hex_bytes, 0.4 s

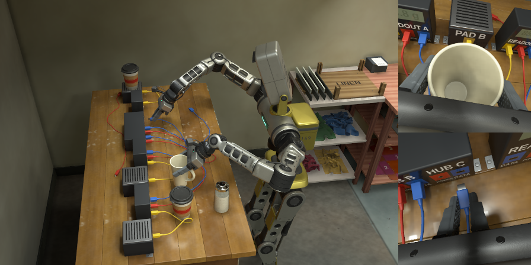R -223 1267 1748, -58 81 -7, -12 0 99, 15. L -91 1191 1302, -79 61 -2, -2 0 100, 79. Base. Camera 2411, 0 61 79, 100 0 0

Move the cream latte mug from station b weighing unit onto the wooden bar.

80C801825800800800FFF74B7FE8808008008004E7800800800
